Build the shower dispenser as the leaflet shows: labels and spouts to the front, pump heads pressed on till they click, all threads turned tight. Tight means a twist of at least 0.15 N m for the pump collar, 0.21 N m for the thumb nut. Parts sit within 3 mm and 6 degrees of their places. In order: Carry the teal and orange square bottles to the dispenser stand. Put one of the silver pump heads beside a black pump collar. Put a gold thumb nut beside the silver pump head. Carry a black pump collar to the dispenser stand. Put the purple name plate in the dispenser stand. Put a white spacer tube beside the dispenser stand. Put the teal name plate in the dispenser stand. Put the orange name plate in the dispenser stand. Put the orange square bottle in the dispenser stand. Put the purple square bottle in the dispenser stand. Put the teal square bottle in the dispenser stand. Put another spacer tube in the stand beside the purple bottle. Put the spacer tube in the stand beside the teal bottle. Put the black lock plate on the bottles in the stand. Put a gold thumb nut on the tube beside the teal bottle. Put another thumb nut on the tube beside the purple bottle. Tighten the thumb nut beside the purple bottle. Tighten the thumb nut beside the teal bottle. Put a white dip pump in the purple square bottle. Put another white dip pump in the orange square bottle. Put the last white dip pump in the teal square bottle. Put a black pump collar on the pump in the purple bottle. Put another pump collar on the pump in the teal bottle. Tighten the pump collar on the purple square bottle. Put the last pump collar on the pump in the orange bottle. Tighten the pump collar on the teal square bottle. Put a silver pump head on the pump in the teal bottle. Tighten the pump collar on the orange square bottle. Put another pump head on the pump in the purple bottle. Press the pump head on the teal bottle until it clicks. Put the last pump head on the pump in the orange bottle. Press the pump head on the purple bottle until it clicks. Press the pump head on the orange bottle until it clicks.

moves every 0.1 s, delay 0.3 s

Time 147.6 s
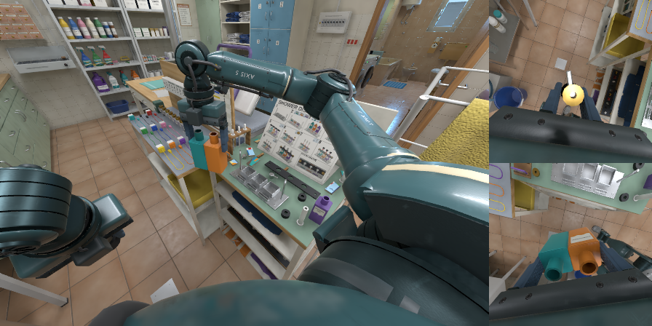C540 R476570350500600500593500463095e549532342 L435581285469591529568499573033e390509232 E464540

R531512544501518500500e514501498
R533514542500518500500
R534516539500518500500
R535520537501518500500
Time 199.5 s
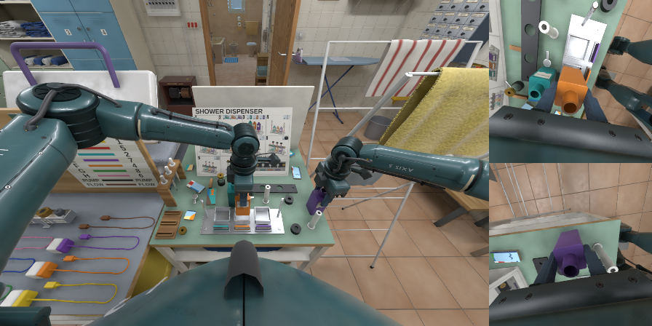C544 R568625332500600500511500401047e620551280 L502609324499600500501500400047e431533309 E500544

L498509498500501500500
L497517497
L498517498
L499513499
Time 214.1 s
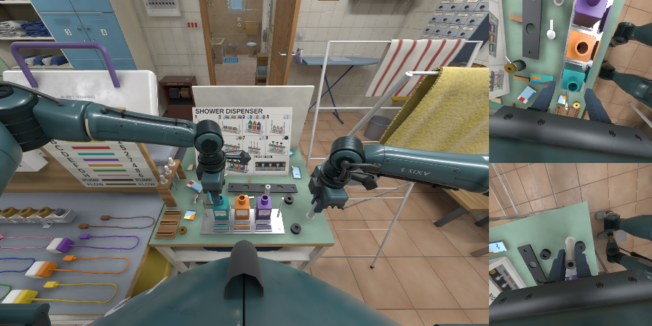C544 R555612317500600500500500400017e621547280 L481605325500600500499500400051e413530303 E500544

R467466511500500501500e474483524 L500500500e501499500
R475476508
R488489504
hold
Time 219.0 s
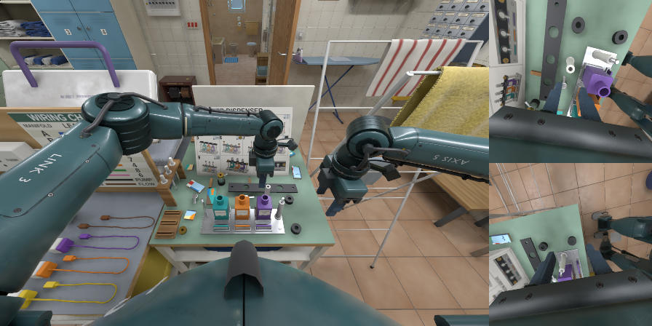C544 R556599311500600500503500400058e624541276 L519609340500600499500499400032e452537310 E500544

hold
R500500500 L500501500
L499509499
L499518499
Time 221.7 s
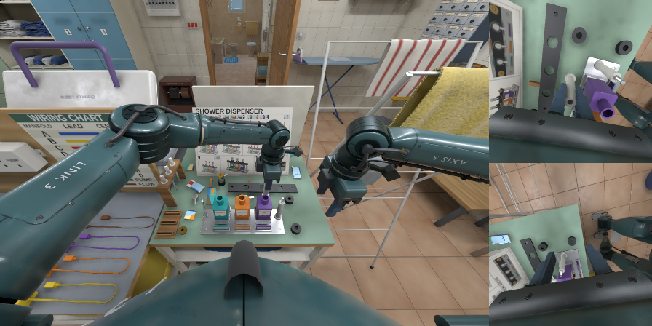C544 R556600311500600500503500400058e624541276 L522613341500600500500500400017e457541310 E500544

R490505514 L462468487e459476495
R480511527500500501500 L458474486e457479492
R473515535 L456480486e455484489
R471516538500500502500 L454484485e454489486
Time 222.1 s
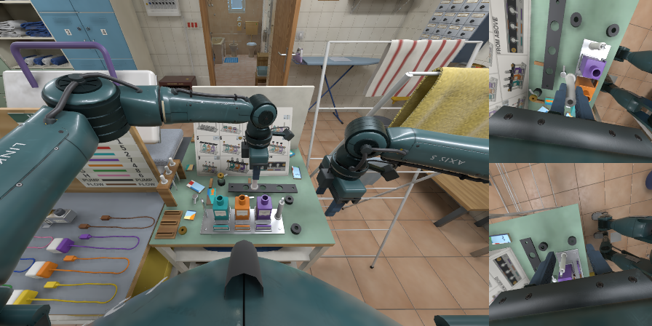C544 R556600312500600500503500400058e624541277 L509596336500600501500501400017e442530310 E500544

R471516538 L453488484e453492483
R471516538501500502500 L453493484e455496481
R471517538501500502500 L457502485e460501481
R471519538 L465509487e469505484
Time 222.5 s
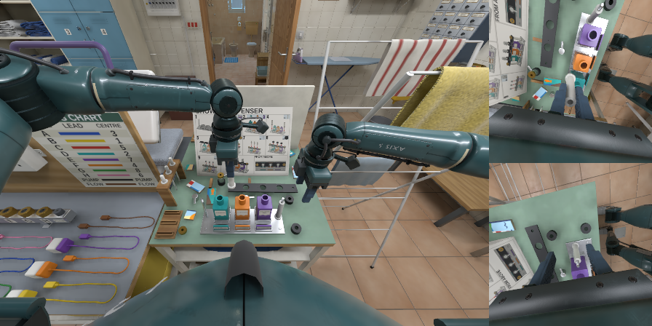C544 R544606327498600499503499400058e613544289 L490587330500600501500501400017e422522305 E500544

R472520538500500502500 L480507493
R473522536 L493503498
R477526530501500502500
R482526524
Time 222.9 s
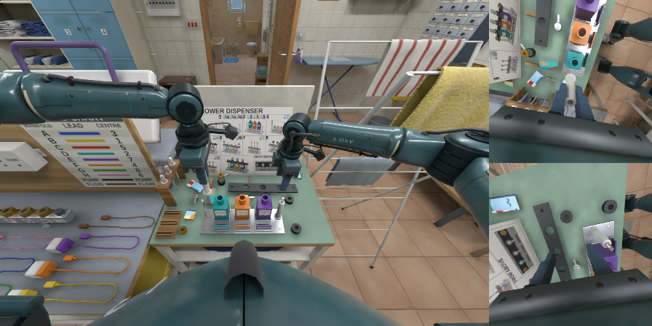C544 R532614343496600499503499400058e598548300 L473588324500600501500501400017e405522297 E500544

R491517514
hold
hold
R500499500
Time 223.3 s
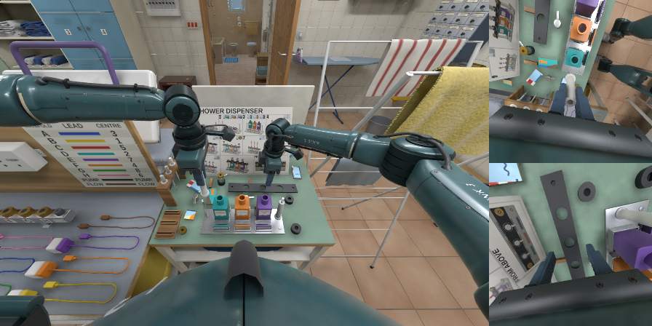C544 R522625355494600499503500400058e583554306 L472588324500600500500500400017e403522296 E500544

R499503500 L499501500
R497522500 L492508500
R496541500 L487514499
R497537500500499500500 L490513499
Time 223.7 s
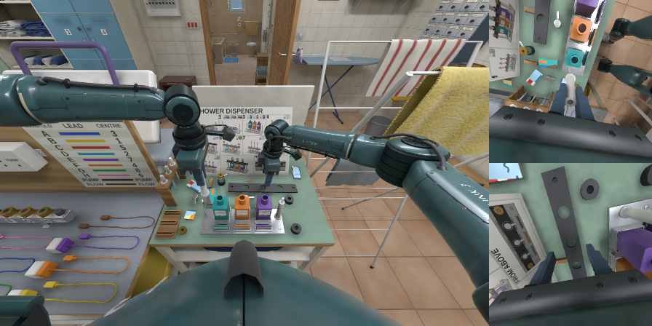C544 R522625356494600500503500400058e581555306 L472588324500600500500500400017e403522296 E500544

R499521501 L496509499
R500508500 L500508499
R500503500500500500477 L501509500
L500512500
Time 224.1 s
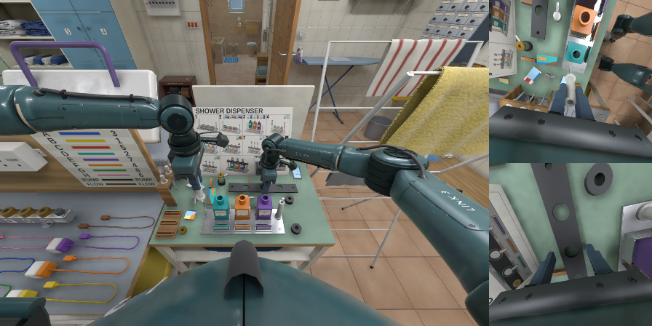C544 R521638356494600500504500400058e578561306 L469593323500600500500500400017e400525295 E500544

L500515500
L500510500
L500503500
hold
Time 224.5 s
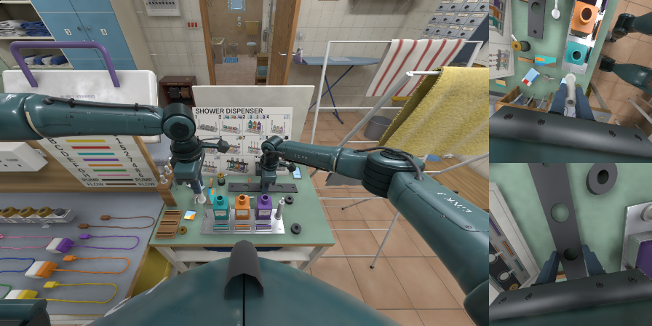C544 R521640356494600500504500400044e576563306 L469598323500600500500500400017e400527296 E500544

R500499500500500500490
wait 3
L500500500
hold
hold
L500517500
L500534499e504515505
L500544499e506517506
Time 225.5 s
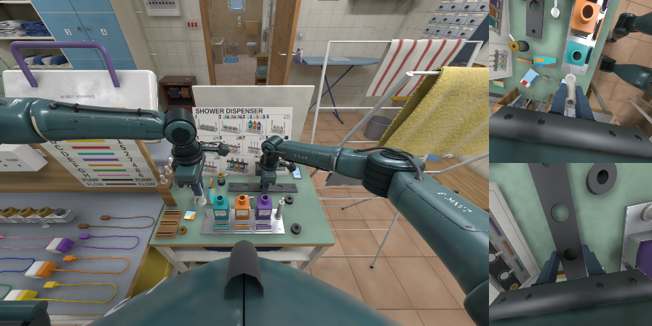C544 R521640356494600500504500400043e577563306 L469600323500600500500500400017e401528296 E500544

L500544500
L500537499
L500527499
L500515499
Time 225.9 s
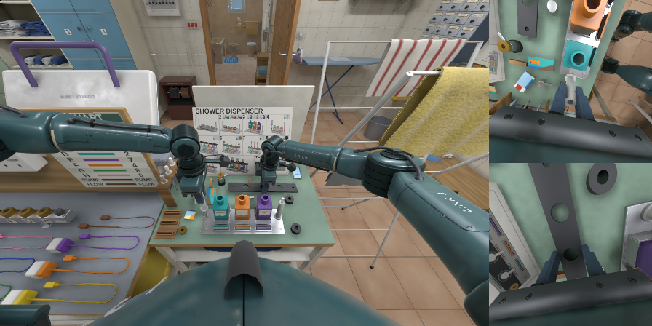C544 R521640356494600500504500400043e577563306 L469612323500600500500500400017e402533298 E500544

hold
hold
L500501499500500500510
hold
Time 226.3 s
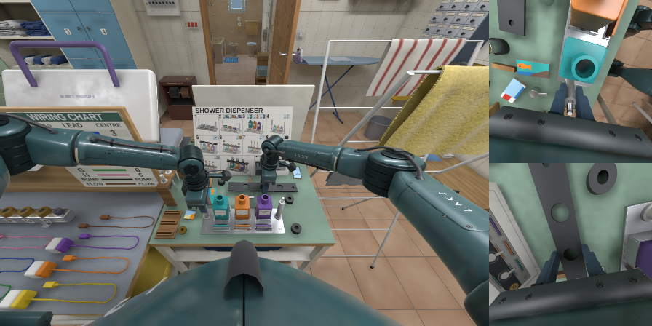C544 R521639356494600500504500400043e577562306 L469623323500600500500500400017e404539299 E500544

hold
hold
R500498500 L500489500
R500496500 L500471501
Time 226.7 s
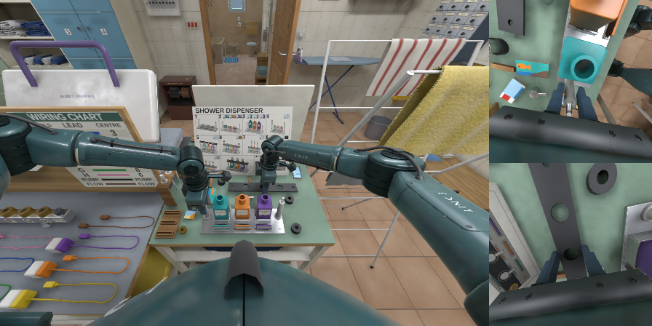C544 R521639356494600500504500400043e577562306 L469624323500600500500500400027e404540299 E500544

R498484496 L495460498500500500512
R493467488500501499500 L485459492e481478485
R487457480 L474465485e473480477
R482456475500501498500 L465473480e466488469
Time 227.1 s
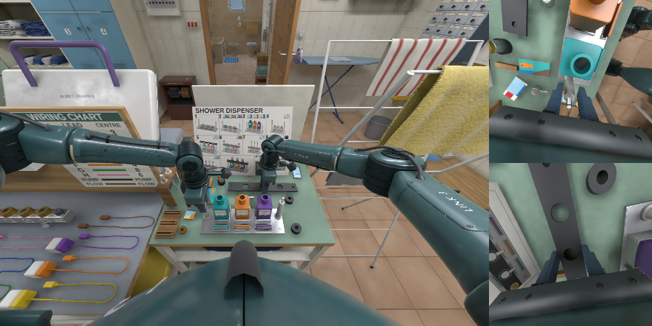C544 R521639356494600500504500400043e577562306 L469620323500600500500500400027e403537298 E500544

R480459471 L461481477499500500500e465493464
R479461468499501498500 L463486478
R479464466499501498500e495480504 L473492484
R476465465500500498500e492479504 L487497492
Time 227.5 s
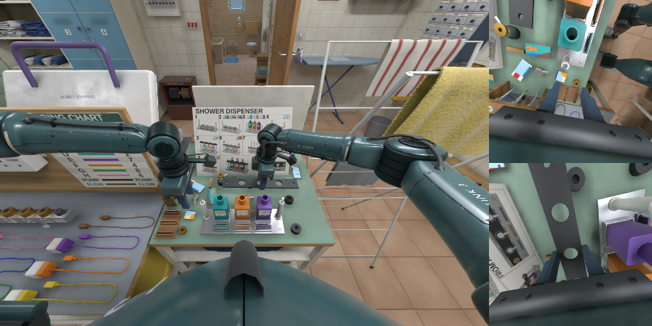C544 R516623348495600501503501400043e581554307 L458603317500600501500501400039e391530288 E500544

R477472465500500498500
R479482467499501498500
R484491476
R492496489
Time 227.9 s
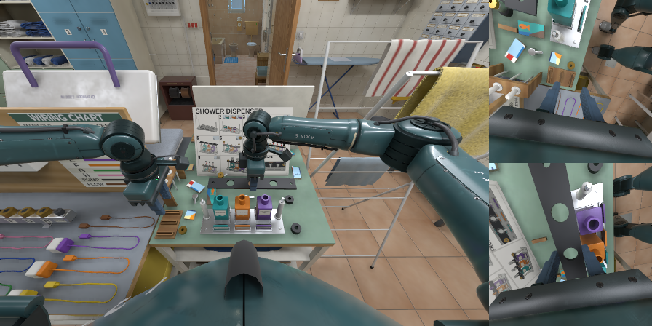C544 R506607333498600501502501400043e579546309 L447599311500600501500501400039e381529277 E500544

hold
hold
hold
R500515500
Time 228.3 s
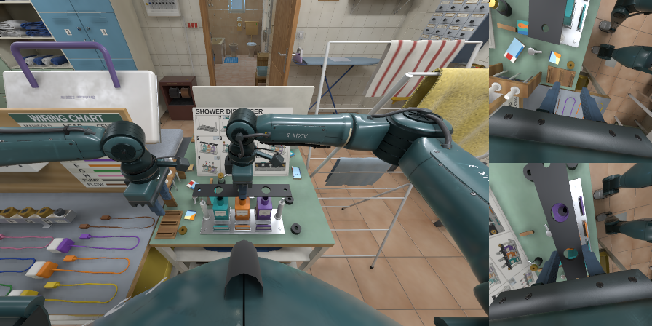C544 R500602323500600500501500400043e574543310 L447600311500600500500500400039e382529277 E500544

R501528499500499500500
R501527499
R500518500
R500509499
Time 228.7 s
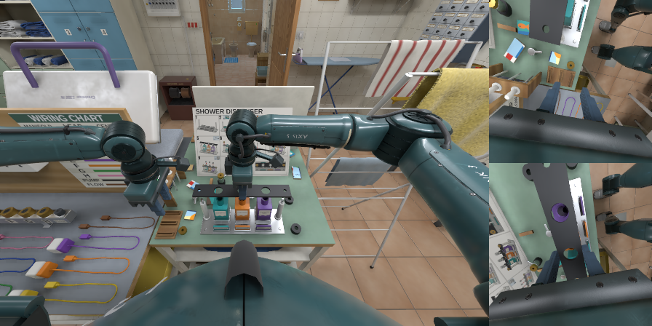C544 R500604323500600500501500400043e574545310 L447600311500600500500500400039e381529277 E500544

R500502500
hold
hold
R500504500 L502516500
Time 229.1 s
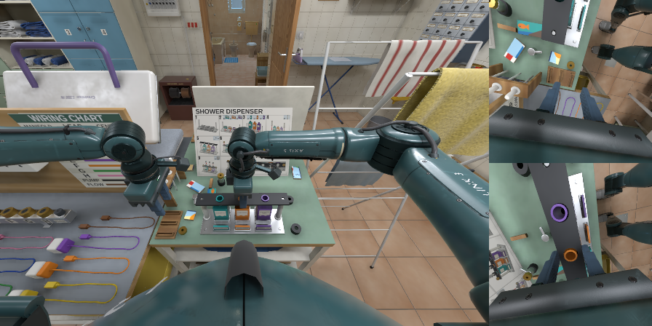C544 R500613323500600500502500400043e574549309 L447600311500600500500500400039e381529277 E500544

R499508500 L504533500
R499510500 L505543500
R500509500 L505545501
R500506500 L505542500
L504536500
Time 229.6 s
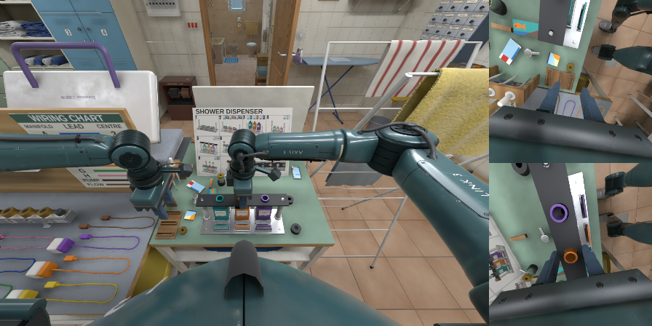C544 R500615323500600500502500400043e574550309 L448607311500600500500500400039e383532279 E500544

L503521500
L501507500
hold
hold
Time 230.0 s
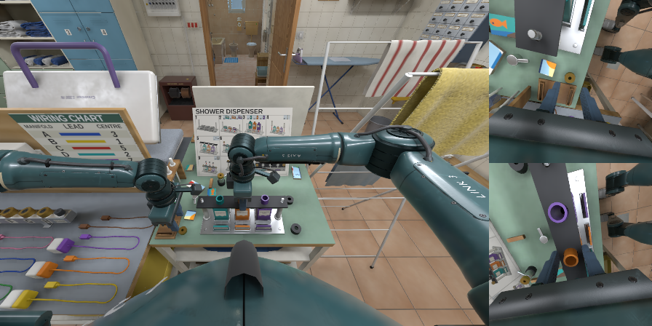C544 R500617323500600500502500400043e574551309 L450625311500600500500500400039e386540284 E500544

hold
hold
R501501500500500500510
R501501500500500500509
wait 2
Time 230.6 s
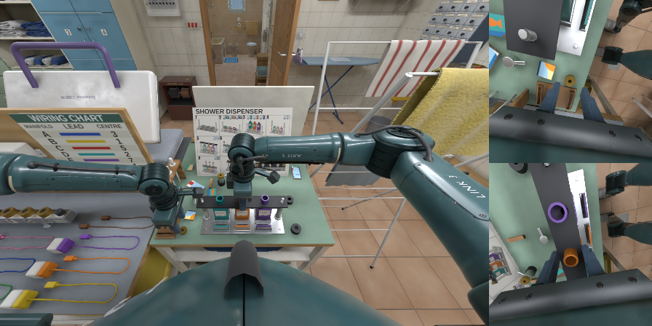C544 R500617323500600500502500400043e574551309 L450627311500600500500500400039e387541285 E500544

hold
R500501500
hold
hold
R500493500 L500509500
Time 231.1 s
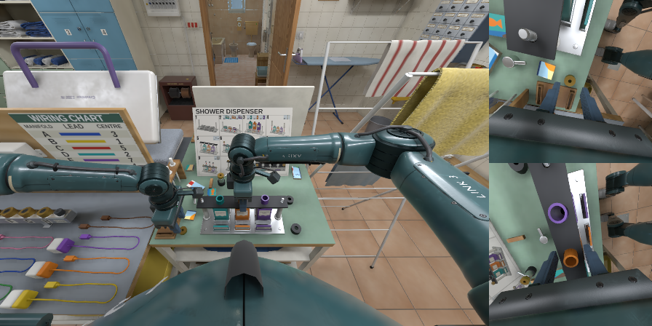C544 R500617323500600500502500400052e574551309 L450627311500600500500500400039e387541285 E500544

R500480500 L499526501e506510506
R497472505501496500487 L499534501e508513508
R492473514503489500500 L500529500
R486482524504484501500 L500518499
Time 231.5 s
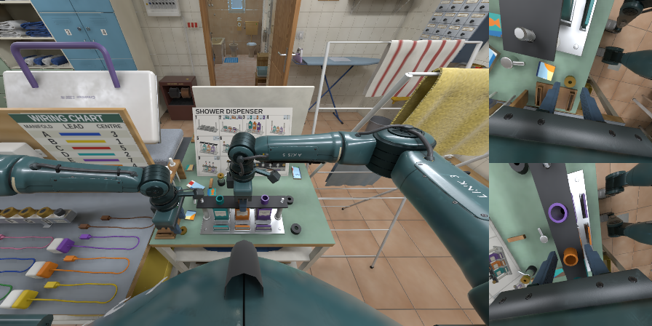C544 R500615323500600500502500400052e574551309 L450630311500600500500500400039e387542285 E500544

R482494530505482501500 L500507500
R481505533505482500500 L499501500500500500477
R481510534505482500500
R481513534505482500500
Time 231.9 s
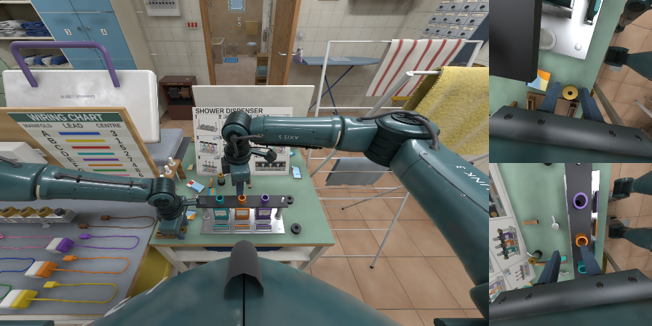C544 R496605330499600504519504402039e571545310 L450640311500600500500500400039e390547288 E500544

R481515533506483499500
R482516533506483499500
R482516533506482499500
R483516531506483499500
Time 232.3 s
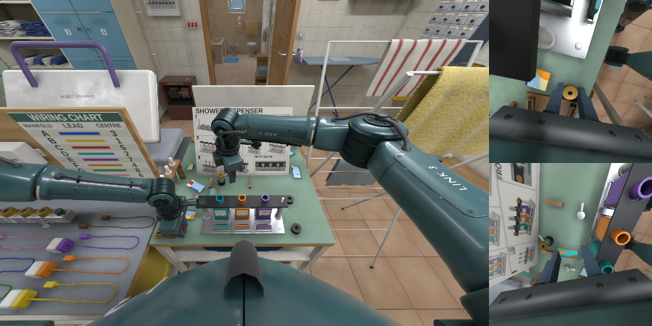C544 R487609345497599511545511411039e560546311 L450640311500600500500500400027e390547287 E500544

R484515528505485499500
R488511521504479497500
R494506509504467494500
R499502502504458492500
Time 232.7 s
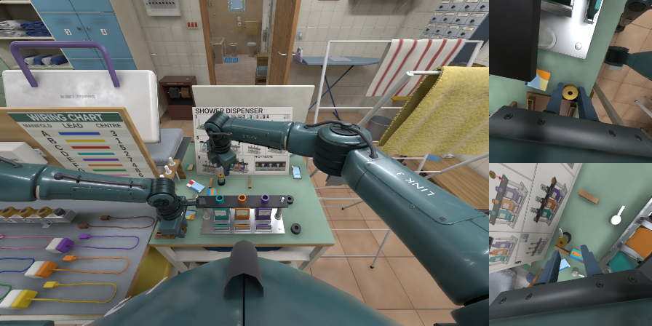C544 R479616359495598518566516427039e547550310 L450640311500600500500500400026e390547287 E500544

R501500500503455492500
R501500501503455491500
R500500500503455491500
R499500500502466493500
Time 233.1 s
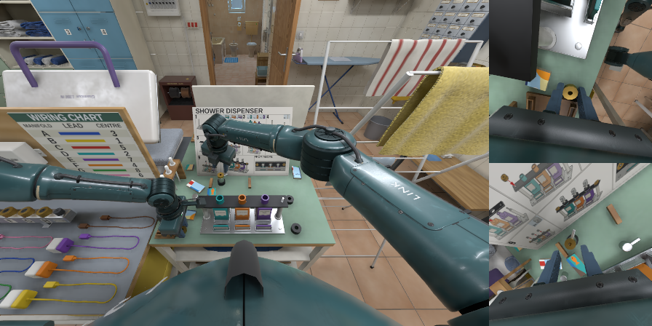C544 R477618363494598520595512470039e540551308 L450640311500600500500500400026e390547287 E500544

R500500500501484497500
R500500500500496499500
hold
hold
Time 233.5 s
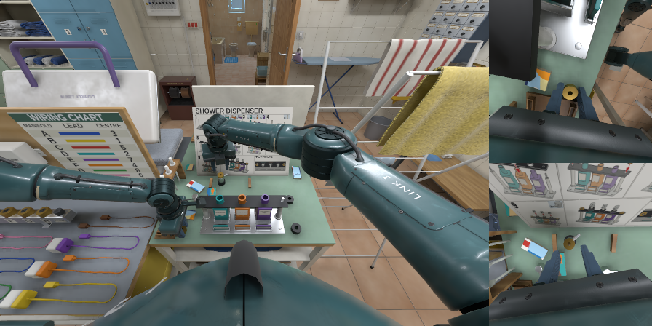C544 R477618363494598520597500525039e540550308 L450640311500600500500500400026e390547287 E500544

R498517503
R496533505
R496533505
R498523504
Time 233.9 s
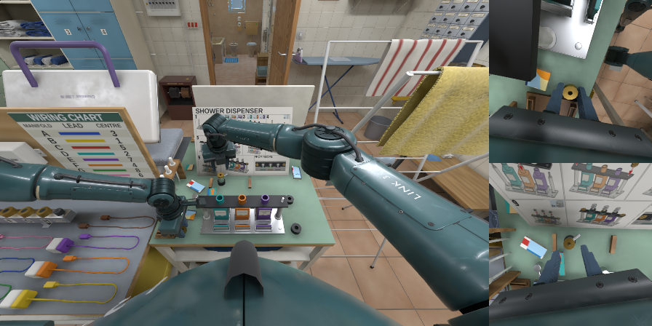C544 R477618363494598520596500526039e540550308 L450640311500600500500500400026e390547287 E500544

R499511502
hold
hold
R500500500500500500478
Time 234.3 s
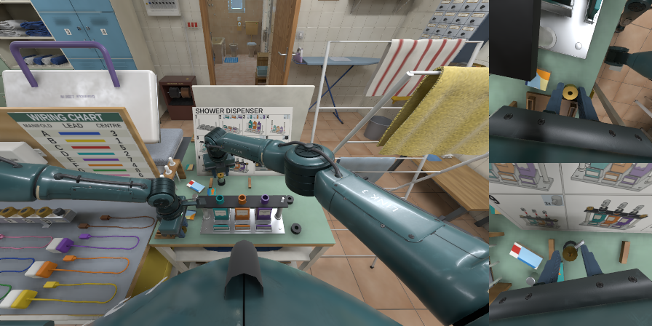C544 R476631365495598520596500526039e533558304 L450640311500600500500500400026e390547287 E500544

hold
hold
hold
hold
hold
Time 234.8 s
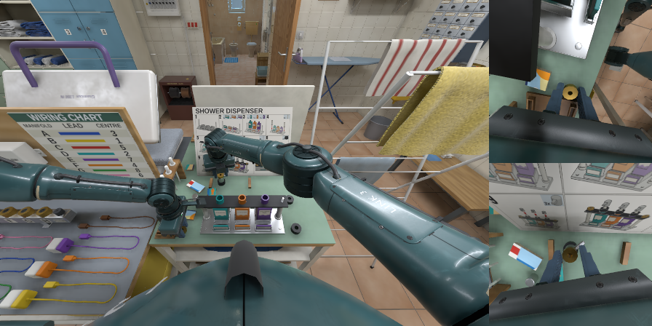C544 R475631365494598520596500526030e532558304 L450640311500600500500500400026e390547287 E500544

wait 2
R500497500 L500497500
R501493500 L500493501500499500500
R508482495500497500500 L501488501500494500500
R515473489500493500500 L501484500500489500500
R524471483500491500500 L501480500500485500500
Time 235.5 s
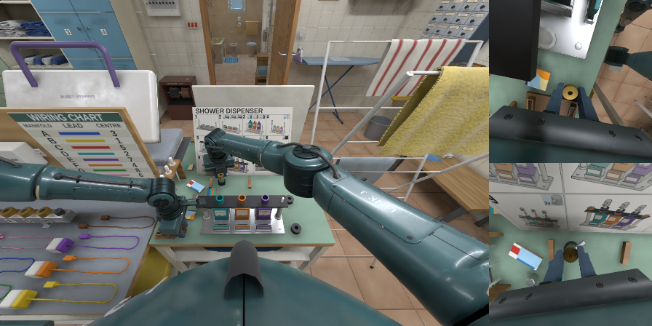C544 R475631365494598520596500526026e532558304 L450639311500600500500500400026e390547287 E500544

R532474476499490500500 L501477501500483500500
R537478472499490500500 L502476502500483500500
R540481471499490500500 L503476502500483500500
R541484471499490500500 L503476502500482500500e499489500
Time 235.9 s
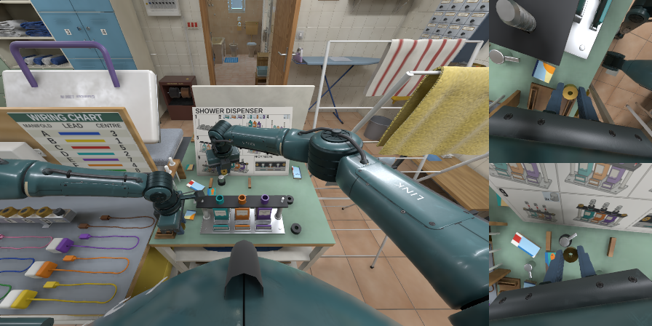C544 R480623362493598520595500533026e547551309 L450634311500600500512500401026e388544286 E500544

R541486470500490500500 L503477503500482501500
R541488470500489499500 L505477504500483500500
R541489470500489499500 L506478504500483500500
R541489470499490500500 L507478505500482500500
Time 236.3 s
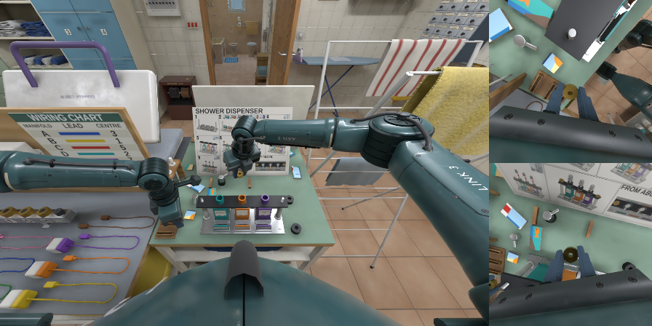C544 R498613348490598518588500548026e573545310 L451623312500600500541500409026e386540284 E500544

R542489469500490500500 L509479507500482500500
R539490471500490500500 L511480509500483500500
R535492474500490500500 L513483510500483500500e511490510
R525495482500493500500 L514486511500482500500e514491512
